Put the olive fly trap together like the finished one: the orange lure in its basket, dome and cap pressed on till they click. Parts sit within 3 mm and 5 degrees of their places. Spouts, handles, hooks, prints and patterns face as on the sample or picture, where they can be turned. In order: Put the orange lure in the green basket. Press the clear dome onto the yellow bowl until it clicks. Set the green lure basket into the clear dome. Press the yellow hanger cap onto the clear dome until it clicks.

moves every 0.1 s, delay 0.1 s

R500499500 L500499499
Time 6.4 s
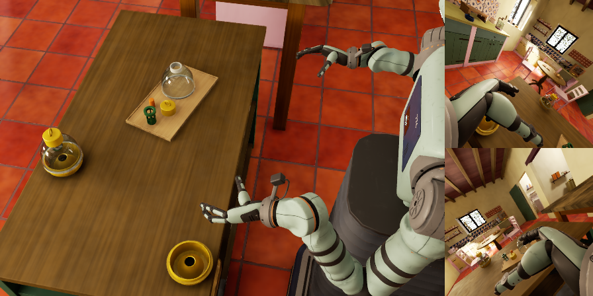C552 R558727507417520448447498585081t513490603i518589604m503590605e678732498 L493713386450528582577472557081t513510603i518411604m503411605e577754348

B501500504
B503501514
L500499500 B505502527
B507504539
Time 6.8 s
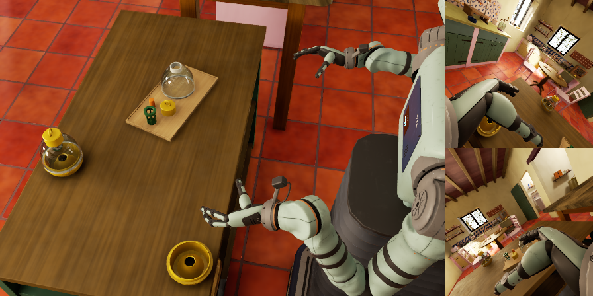C552 R553727505419519444443498582081t513490603i518589604m503590605e673732501 L494713380446528579575473560081t513510603i518411604m503411605e578754346

B509505551
B511505560
R499498498 B513506567
B514507571
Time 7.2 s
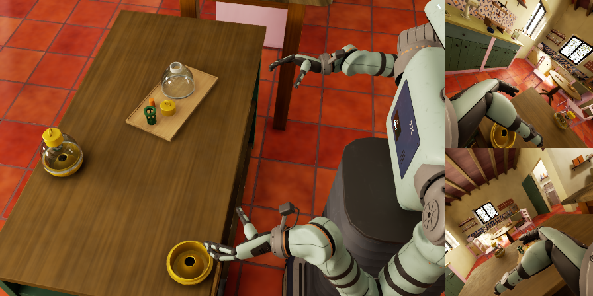C552 R532727490430519431429498571081t513490603i518589604m503590605e651732508 L496713358433528569563472573081t513510603i518411604m503411605e586754339

B513507573
B513506572
B513506569
B512506563
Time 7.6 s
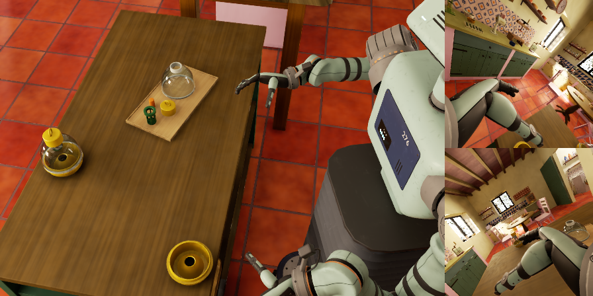C552 R510727468447520417415498553081t513490603i518589604m503590605e623732511 L504713330420528552545472585081t513510603i518411604m503411605e596754332

B510505554
B508504544
B506503532
B504502519
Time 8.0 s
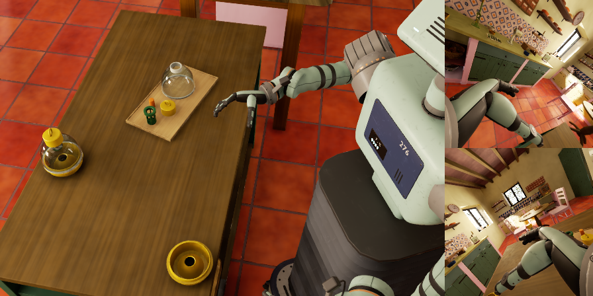C552 R500727452459520411409498542081t513490603i518589604m503590605e608732511 L512714315413528541534472590081t513510603i518411604m503411605e602754329

hold
hold
B500500500
R498501502501501500500
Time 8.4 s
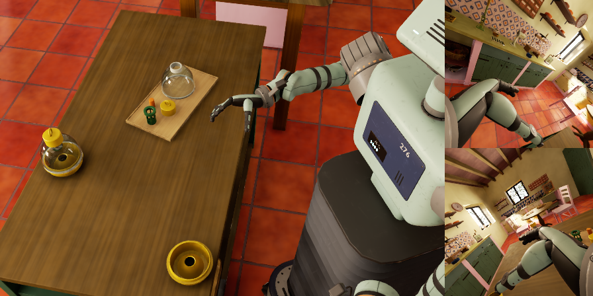C552 R499727450461519410408498540081t513490603i518589604m503590605e603732510 L514713313413528539532472591081t513510603i518411604m503411605e604754328

R487507508504503499500
R472517520509506498500
R456526534514511497500
R442532549518516496500
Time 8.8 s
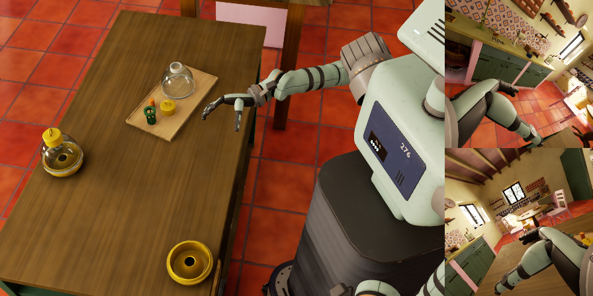C552 R490733456455529415411495546081t513490603i518589604m503590605e599733510 L514713313412528539532472591081t513510603i518411604m503411605e604754328

R433535564520521493500
R430534575520525489500
R434532581519528486500
R442529581516529484500
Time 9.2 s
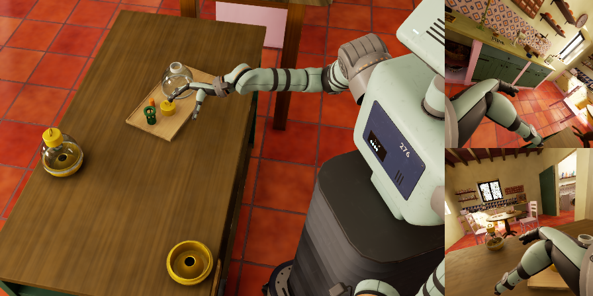C552 R456752492437560450432489572081t513490603i518589604m503590605e572742504 L514713313413528539532472591081t513510603i518411604m503411605e604754328

R455526573512529482500
R468524562509527480500e441498475
R479522547505523479500e446494475
R488519531502519481500e454491478
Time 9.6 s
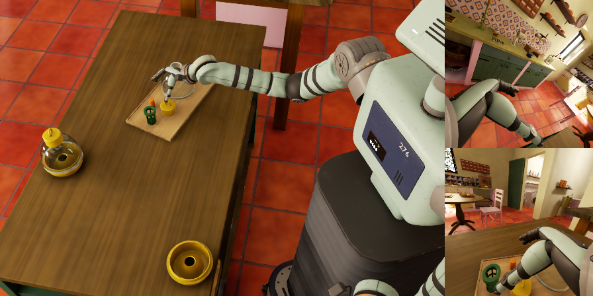C552 R440764520445582481460495592081t513490603i518589604m503590605e547740495 L513713313413529539532472591081t513510603i518411604m503411605e604754328

R495514518501514484500e465491482
R499509509501509488500e475492487
R500504503501505493500
R501500501
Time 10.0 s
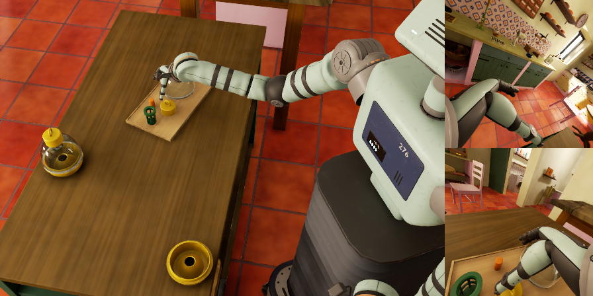C552 R439770526458590488473500596081t513490603i518589604m503590605e537738490 L514713313413528539532472591081t513510603i518411604m503411605e604754328

hold
R501498500500501500500
R501498499
R500499499t500502501i500498501m500497500
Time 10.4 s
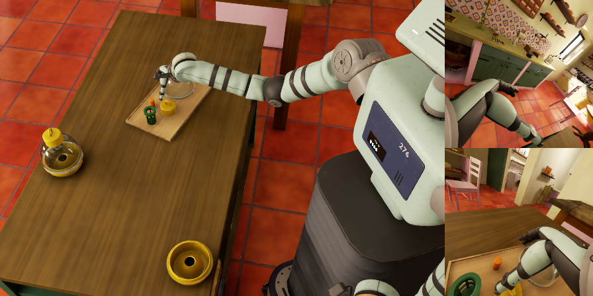C552 R439770526459591489475500597081t513490603i518589604m503590605e535737489 L514713313413528539532472591081t513510603i518411604m503411605e604754328

R496506499t500508501i500492501m500492500
R492513499t500511501i500489501m500488500
R491516499t500512500i500488500m500488500
R491516498t500512500i500489500m500488500
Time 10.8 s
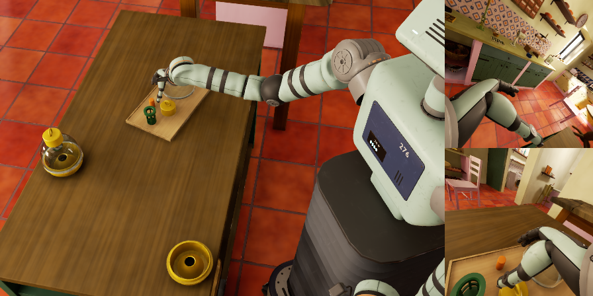C552 R436775526459591489475500597070t513498605i518580606m503581605e533736489 L514713313413528539532472591081t513510603i518411604m503411605e604754328

R492515498t500512500i500489500m500488500
R494513498t500513500i500488500m500488500
R496509498500500500500t500513500i500489500m500488500
R498506498t500511500i500488500m500488500
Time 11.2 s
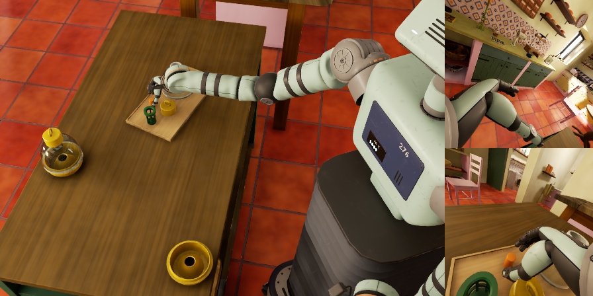C552 R432782525459591489475500597042t513512605i518566605m503567605e528732488 L514713313413528539532472591081t513510603i518411604m503411605e604754328

R499503499t500510500i500488500m500488500
Rt500510500i500487500m500488500
Rt500510500i500494500m500494500
Rt500504500i500494500m500494500
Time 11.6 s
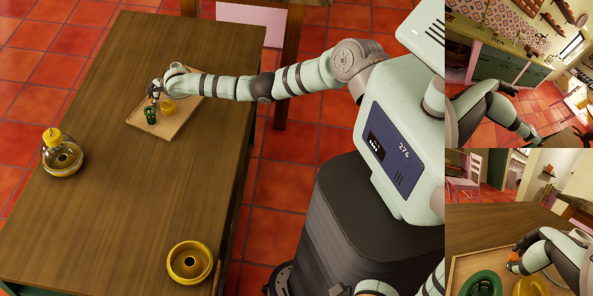C552 R432784525459591489475500597015t513525605i518552606m504552606e526731487 L514713313413528539532472591081t513510603i518411604m503411605e604754328

Rt500501499i500496499m500499499
Rt501507497i500491497m500497498
Rt502514495i499489496m500496498
R501496499t502516495i499490496
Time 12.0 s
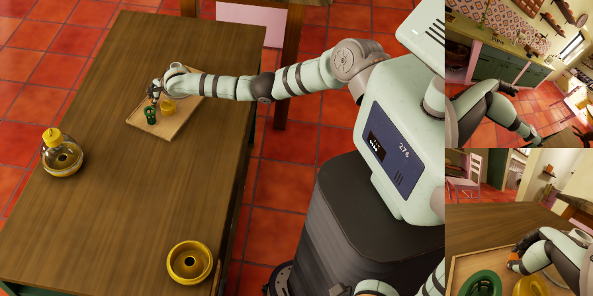C552 R432784525459591489475500597013t513525604i518550605m503550605e526731487 L514713313413528539532472591081t513510603i518411604m503411605e604754328

R501488499t502517495i499489496m500495499
R501478497t502516495
R502467493
R502460486
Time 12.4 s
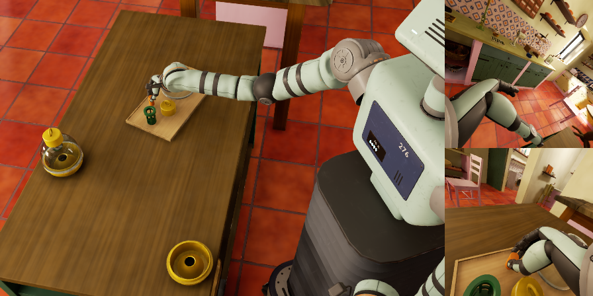C552 R432778524459591489475500597012t513525604i518550606m503549605e528732487 L514713313413528539532472591081t513510603i518411604m503411605e604754328

R502462475
R503469467
R502487466
R502503473e503506489
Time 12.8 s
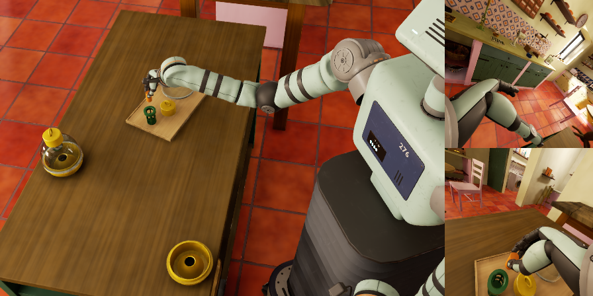C552 R432764511459591489475500597012t513526604i518550606m503549605e529737480 L514713313413528539532472591081t513510603i518411604m503411605e604754328

R501506485
R501504495
hold
hold
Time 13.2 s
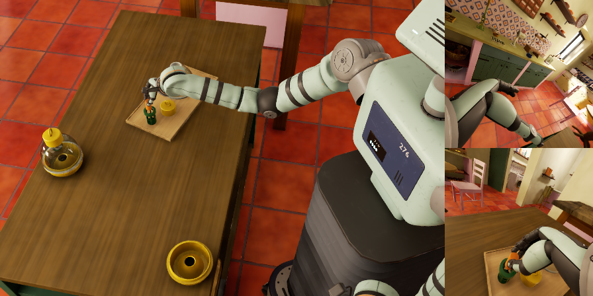C552 R433766508459591489475500597012t513526604i518550606m503549605e530738479 L514713313413528539532472591081t513510603i518411604m503411605e604753328

hold
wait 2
R502497499
R502496499
hold
